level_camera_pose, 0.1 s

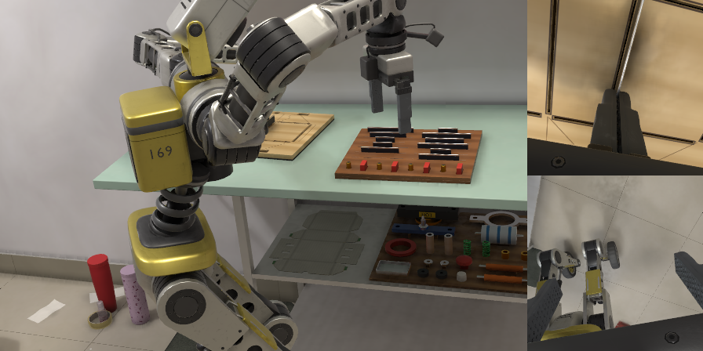R 169 485 1272, 0 100 0, 26 0 -97, 110. L -100 764 2058, 0 100 0, 89 0 -45, 1. Base. Camera 811, -5 41 91, 99 12 0
R542621568500600500526500403110 L475691764500600500589500455001 B500500500

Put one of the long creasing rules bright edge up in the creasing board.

L475693764500600500589500455000
